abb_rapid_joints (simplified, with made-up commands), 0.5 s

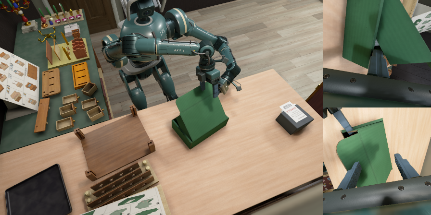R joints 128 -2 -118 63 121 -76 -31, 554 33 252, 32 -2 -95, 95 -3 32, 75. L joints 49 46 -47 94 107 -56 32, 527 107 93, 22 -86 -46, -1 -47 88, 0. Torso joints 320. Base. Camera 939 -449 968, -50 28 -82, 55 83 -5
T_ROB_R: MoveAbsJ [127.9,-2.4,-118.2,63.3,120.6,-75.6,-31.4], v10, fine, tool0;
T_ROB_R: g_MoveTo 75.0;
T_ROB_L: MoveAbsJ [48.5,45.7,-46.5,94.4,107.5,-55.7,32.1], v10, fine, tool0;
T_ROB_L: g_MoveTo 0.0;
Set_torso [319.9];
Set_base [0.0,0.0,0.0];

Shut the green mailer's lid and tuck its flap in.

T_ROB_R: MoveAbsJ [127.1,0.9,-120.6,77.7,116.6,-66.7,-24.1], v150, fine, tool0;
T_ROB_L: MoveAbsJ [47.4,45.0,-46.9,93.3,107.1,-55.3,30.8], v30, fine, tool0;
Set_torso [318.4];
